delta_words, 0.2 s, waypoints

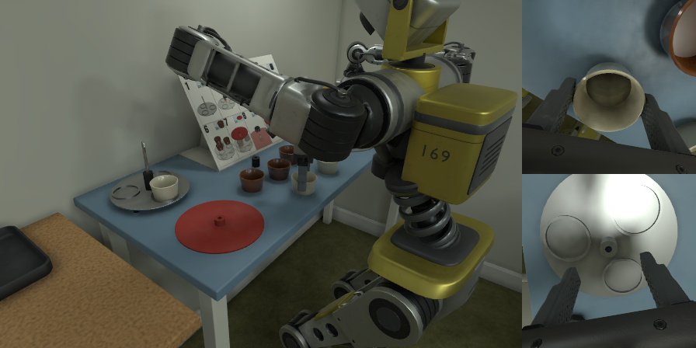R 300 376 1139, 0 100 0, -95 0 30, 65. L 109 429 793, 0 100 0, 22 0 98, 69. Base. Camera 463, 0 46 89, 100 0 0

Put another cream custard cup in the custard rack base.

R right 0 tipaway 0 close 1 L down 1 tipaway 0 close 7 B500500500
